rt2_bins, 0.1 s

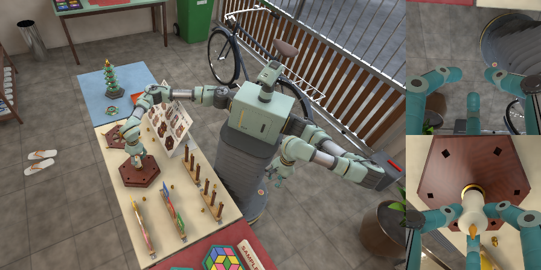R 474 -490 132, 0 0 -100, 10 99 0, 29, tips 0 -23 145, 19 11 145, -19 11 145. L 329 201 302, 0 0 -100, 0 -100 0, 33, tips 0 24 147, 21 -12 147, -21 -12 147. Base. Camera 1010 120 1241, -60 -26 -76, -47 88 7

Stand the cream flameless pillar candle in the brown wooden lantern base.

0 128 128 126 128 128 128 229 128 128 128 128 128 128 128 128 128 128 128 128 128 128 128 197 128 128 128 128 128 128 128 128 128 128 128 128
